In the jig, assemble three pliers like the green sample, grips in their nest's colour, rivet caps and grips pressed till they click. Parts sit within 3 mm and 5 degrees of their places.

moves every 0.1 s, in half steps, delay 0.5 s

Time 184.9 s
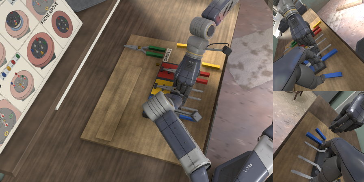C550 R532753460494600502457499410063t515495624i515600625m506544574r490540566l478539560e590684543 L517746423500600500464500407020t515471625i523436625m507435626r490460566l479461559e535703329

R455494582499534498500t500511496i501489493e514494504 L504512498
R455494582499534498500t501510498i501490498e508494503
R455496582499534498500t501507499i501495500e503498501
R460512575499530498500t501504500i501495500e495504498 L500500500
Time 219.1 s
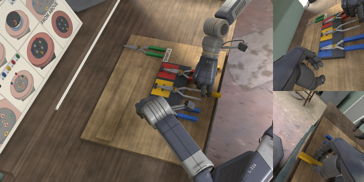C550 R551758462500600500466500406009t515534625i524558626m506558626r490543556l478542551e602689548 L501745421501600500520500402020t515471624i524436625m506435626r490459566l479461560e537699326

R460498514e481508494
R457500513e481508494
R457500513500502500500e480510492
R467498511e483506493
R479498507
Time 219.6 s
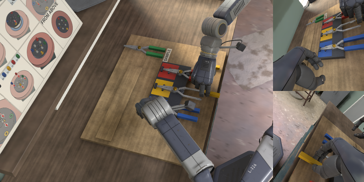C550 R549758463500600500466500406009t516534625i524558626m506558625r490543556l478542551e601690548 L501745421501600500520500402020t515471624i524436625m506435626r490459566l479461560e537699326

hold
hold
hold
Rt501508498i499495499m500496499
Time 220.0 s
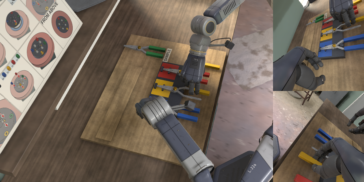C550 R541758466500600500466500406009t516534625i524558626m506558625r490543556l478542551e597692547 L501745421501600500520500402020t515471624i524436625m506435626r490459566l479461560e537699326

Rt501500500i500499500m500499500
Rt500498500i500501500m500501500
R501500502t500497500i500503500m500503500
Rt500497499i500504499m500504499
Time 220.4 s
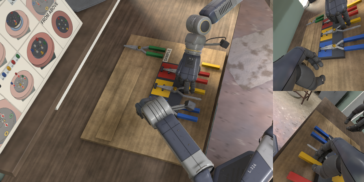C550 R537758467501600500466500406009t516534625i524558626m506558625r490543556l478542551e596692546 L501745421501600500520500402020t515471624i524436625m506435626r490459566l479461560e537699326

Rt500496499i500507499m500506499r500499502l500499501
Rt500498500i500505500m500504500r500497503l501497503
Ri500503500m500502500r500498506l501498505
Rt500501500r500499504
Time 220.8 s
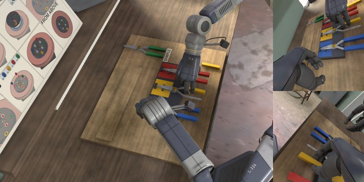C550 R537758467501600500466500406013t516531625i524559626m507559626r490543556l478542551e596692546 L501745421501600500520500402020t515471624i524436625m506435626r490459566l479461560e537699326

Ri500499500r500500503
Ri500499500r500500502l500501503
Rr500500502
Rr500500502
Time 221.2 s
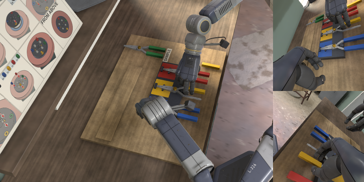C550 R536758467501600500466500406022t515528624i524565626m507565625r490540558l478539553e596692546 L501745422501600500520500402020t515471624i524436625m506435626r490459566l479461560e537699326

R502490499t499499500i500501499m500501500r500500502l500500501
R503476501r500500502
R509468513i500502500l500499501
R521468536t500499500
R535478558e565494520
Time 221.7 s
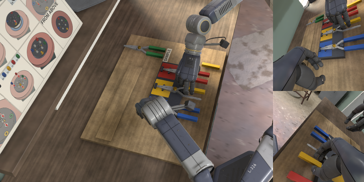C550 R536758467501600500466500406020t516529624i524564626m507565625r490540563l479540557e596692546 L501745422501600500520500402020t515471624i524436625m506435626r490459566l479461560e537699326

R545490576e584500522
R549498585e591508518
R549500585500498500500e590510512
R547502581
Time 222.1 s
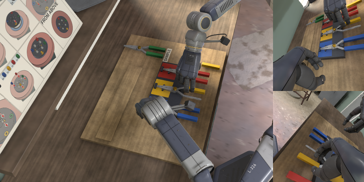C550 R537755468500600500466500406022t515529624i524565625m507565625r490540565l478540558e598691547 L501745421501600500520500402020t515471624i524436625m506435626r490459566l479461560e537699326

R545504578
R537514562
R520528534502500499500e526510498
R509528513
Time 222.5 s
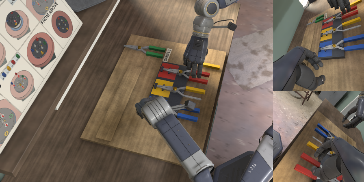C550 R546751484500600500466500406023t515528624i524566625m507566625r490540566l478539559e616691551 L501745422501600500520500402020t515471624i524436625m506435626r490459566l479461560e537699326

R502514504
hold
hold
hold
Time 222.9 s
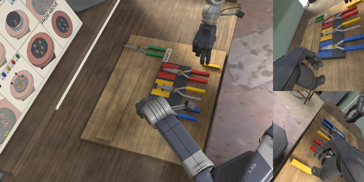C550 R554752499500600500466499406023t515528624i524566625m507566625r490540566l478539559e633694552 L501745422501600500520500402020t515471624i524436625m506435626r490459566l479461560e537699326

R504508498
R504518498
R504524498
R502522499
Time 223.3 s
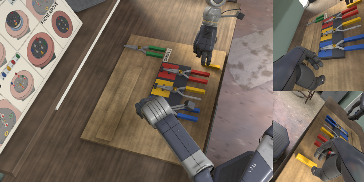C550 R556757502500600500466500406023t515528624i524566625m507566625r490540566l478539559e634695551 L501745422501600500520500402020t515471624i524436625m506435626r490459566l479461560e537699326

R502516499
R502510499
hold
hold
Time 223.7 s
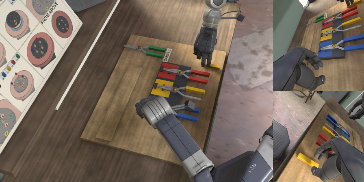C550 R556759502500600500466500406023t515528624i524566625m507566625r490540566l478539559e634696551 L501745422501600500520500402020t515471624i524436625m506435626r490459566l479461560e537699326

R502500499
hold
Rt500504500i500495500m500496500
Rt500505500m500495500
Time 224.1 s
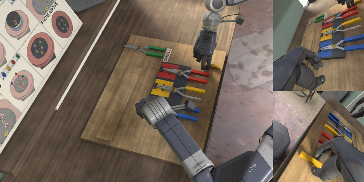C550 R556763502500600500466500406023t515528624i524566625m507566625r490540566l478539559e634699551 L501745422501600500520500402020t515471624i524436625m506435626r490459566l479461560e537699326

Rt500505500i500494500
Rt500504500i500494500m500495500
Rt500504500i500494500m500495500
Rt500499500m500495500
Rt500504499i499498499m499499499
Rt501511497i499496498m499498498r500500498l501500498
Rt502517494i498495497m499496497r500500497
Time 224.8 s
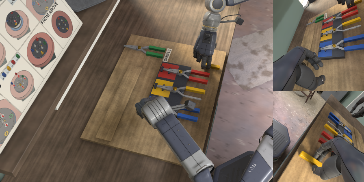C550 R556763502500600500466500406015t515532624i524561626m507561625r490540566l478539559e634699551 L501745422501600500520500402020t515471624i524436625m506435626r490459566l479461560e537699326

Ri499494498l501501497
R502498499t502514495i498492497m500493497r500500497
R501488497r500500497l500500498
R501478497t501513496l500500498e496484502
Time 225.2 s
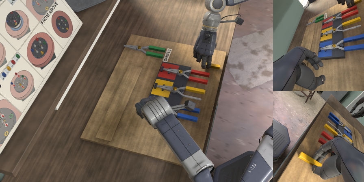C550 R556763502500600500466500406012t515531625i524557626m507558626r490540566l478539559e634699551 L501745422501600500520500402020t515471624i524436625m506435626r490459566l479461560e537699326

R502464499r500500497l500500498e496476502
R501452493e496476502
R497456465500498500500r500501497l500501498e484476504
R495468435e466480504
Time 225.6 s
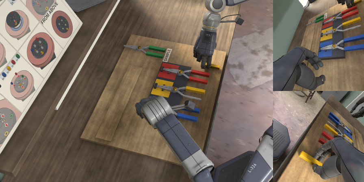C550 R556763502500600500466500406009t515535624i524559626m506559625r491540562l479540556e634699551 L501745422501600500520500402020t515471624i524436625m506435626r490459566l479461560e537699326

R493482413e450484504
R491494405r499501499l500501498e438486503
R492500403498498501500e427486498
R492500403e419484493
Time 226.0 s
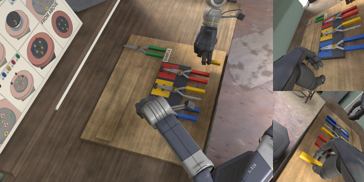C550 R556756502500600500466500406009t515534624i523558625m507559625r491540559l479540554e634695551 L501745422501600500520500402020t515471624i524436625m506435626r490459566l479461560e537699326

R492498403r500501499e411480486
R492500403
R495510412
R496520428
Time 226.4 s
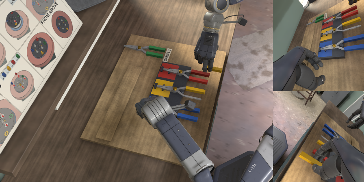C550 R554751485500600501467501405009t515534624i523558625m507559625r490541557l478541552e623691552 L501745422501600500520500402020t515471624i524436625m506435626r490459566l479461560e537699326

R497528456e447502476
R500532482501498502500
R503522496
R503506501498500501500
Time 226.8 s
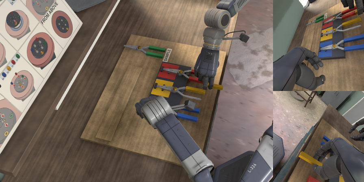C550 R552751466500600500468500405009t515534624i523558625m507559625r490542556l478542551e604686549 L501745422501600500520500402020t515471624i524436625m506435626r490459566l479461560e537699326

hold
hold
R500498500500502500500
R498498501499504498500
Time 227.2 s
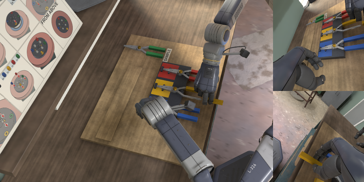C550 R551757453500600501469501405009t515534624i523558625m507559625r490542556l478542551e592686544 L501745421501600500520500402020t515471624i524436625m506435626r490459566l479461560e537699326

R496498502
R496500502
R496500502
R495500503
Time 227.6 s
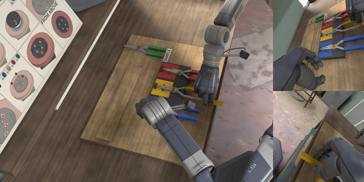C550 R551758453500600500469500405009t515534624i523558625m507559625r490542556l478542551e592687544 L501745421501600500520500402020t515471624i524436625m506435626r490459566l479461560e537699326

R495498503
R496498500
R498498501
hold
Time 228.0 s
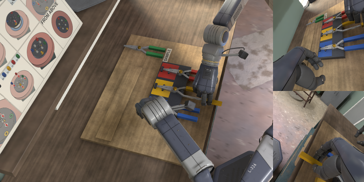C550 R550758453501600500467500406009t515534624i523558625m507559625r490542556l478542551e592687544 L501745421501600500520500402020t515471624i524436625m506435626r490459566l479461560e537699326

hold
R502500499
R500500500
R492500502
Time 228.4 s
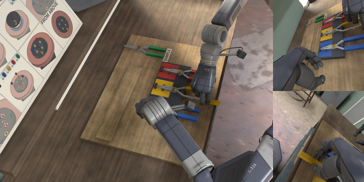C550 R549758453501600500467500406009t515534624i523558625m507559625r490542556l478542551e592688544 L501745421501600500520500402020t515471624i524436625m506435626r490459566l479461560e537699326

R481498508
R470498511
R460500514e491508496
R457500513
R459498512500502500500
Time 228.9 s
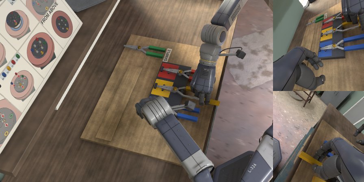C550 R548758453501600500467500406009t515534624i523558625m507559625r490542556l478542551e592688544 L501745421501600500520500402020t515471624i524436625m506435626r490459566l479461560e537699326

R469498510
R479500507
R490500503501500502500
hold
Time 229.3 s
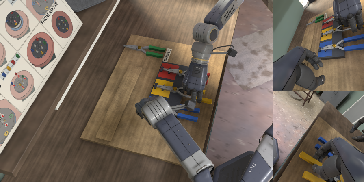C550 R542758456501600500467500406009t515534624i523558625m507559625r490542556l478542551e590690544 L501745421501600500520500402020t515471624i524436625m506435626r490459566l479461560e537699326

hold
Rt501510497i500494498m499494497r500501500
Rt500503499i500498499m500498499
Rt500499500i500501500m500501500r500499500
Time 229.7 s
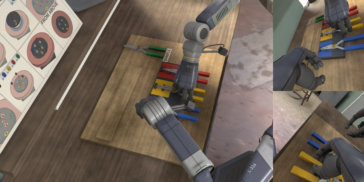C550 R534758458501600499466500406009t515534624i523558625m507559625r490542556l478542551e588692542 L501745421501600500520500402020t515471624i524436625m506435626r490459566l479461560e537699326

Rt500498500i499503500m500502500r500499500
Rt500497500i499504500m500504500
hold
Ri500503500m500503500r500500501l500500501
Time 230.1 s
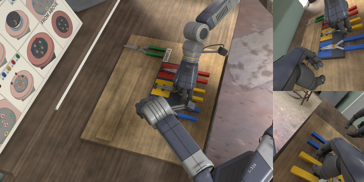C550 R534758458500600500466500406010t515534624i524558625m506559625r490543556l478542551e588692542 L501745421501600500520500402020t515471624i524436625m506435626r490459566l479461560e537699326

Rr500500503l500499503
R501498502r500499504l501497504
R502490499r500499507l500499504
R501480497l500499502
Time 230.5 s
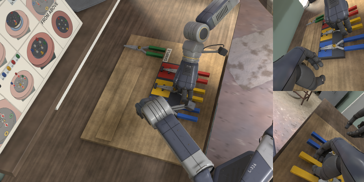C550 R534758458500600500466500406016t514531624i523562625m506562625r490542556l478542551e588692542 L501745421501600500520500402020t515471624i524436625m506435626r490459566l479461560e537699326

R502474499r500499504l500500502
R502474499r500500502
R502482499r500500502l501500502e500488500
Rt501499500e496490497
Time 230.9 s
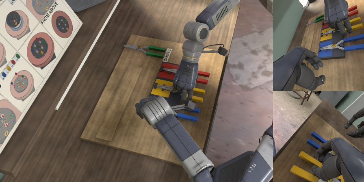C550 R534758458500600500466500406019t514530624i523564625m506564625r490541560l479540554e588692542 L501745421501600500520500402020t515471624i524436625m506435626r490459566l479461560e537699326

Rl500500502
R503500501l500500502
R504500495t500503500i501496500m500497500 Lt500497500i500504500m500505499
R513498473500504500500t500504500m500496500 Lt500496500i500505500m500506499
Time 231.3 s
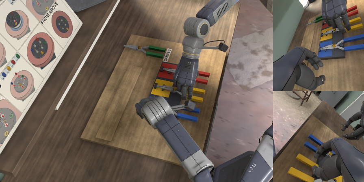C550 R534753458500600500466500406019t514530624i523564625m506564625r490540565l478539556e588690543 L501745421501600500520500402020t515471624i524436625m506435626r490459566l479461560e537699326

R523496445500510500500i500495500m500496500 L505500497500498500500i500505500m500506500
R531492422501514502500t500503500i500495500m500496500 L527510488501494502500t500497500i500505500m500505500
R537492411501514502500t500503500i500495500m500496500e443446451 L550522478501492502500t500497500i500505500m500505500
R538504410500512500500t500503500i500495500m500496500e439452444 L561536475500490500500i500505500m500505500
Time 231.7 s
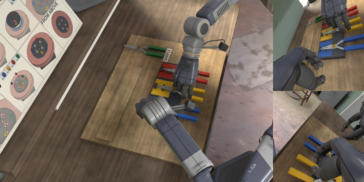C550 R534753458500600500466500406020t515529624i523564625m506564625r490540566l479539559e588689542 L501745421501600500520500402020t515471624i524436625m506435626r490459566l479461560e537699326

R533516421500512500500t500503500i500495500m500495500 L559548476500490500500t500497500i500505500m500505500
R521530450t500503500i500495500m500495500 L539554484500494500500t500497501i500505500m500504500
R509540479498504501500t500504500m500495500 L518556495t500497501e515524494
R504528495 L505550502500498500500t500496500
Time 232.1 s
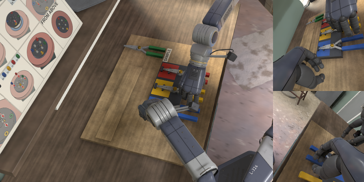C550 R539752445500600500459500409010t515534624i524558625m506559625r490540566l479539559e582683538 L505747420500600500523500403009t515467624i524442625m506443625r490459566l479461560e539700324

Rt499504500 L503538501t500494500
R504500503t499504500 L504528500t501492498i499504499m500503499
Rt500501500 L505522497t503477490i497511495m499511494r500500498l500500498
Rt501513495i498493497m499493497r500500499l500500499 L508530498t505464480i495518491m498517489r500500497l500500497
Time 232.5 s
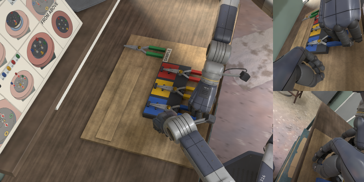C550 R544757430500600501454501411000t516537624i524552626m506553625r490540566l479539559e570677526 L515757415500600500528500404000t515464625i524448626m506449625r490459566l479461560e548705318

Rt504530485i495484493m498485492r500500497l500500498 L511536499t509455468i493522487m497522484
Rt505536480i494482491m498482489l501500497 L510536502t510455467i493521487m497522484r500500497l501500497
Rt504526486i495487493m499488492r500500497l501501497 Li494522486m497523484r500500497
Rt502516492i496492496m498493496r500500497 Li494520487l501499498
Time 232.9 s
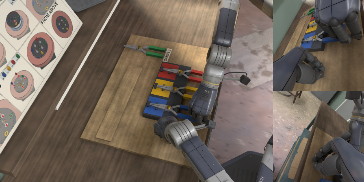C550 R545759430500600500453500412000t515540624i524551626m506551625r490540566l479539559e569680526 L515763416500600501529501404000t515460625i524450626m506449625r490459566l479461560e549708318

Rt501506497i497497499m499497499l500500498 Lr500500497l500500498
Rt500495501i498502501m501502502r500500497l500500498 Lt507466479i496514492m498516489l500500498
Rt500494501i499501500m502503501l500500498 Lr500499497l500499498
R496498502m501503501r499501498l500501498
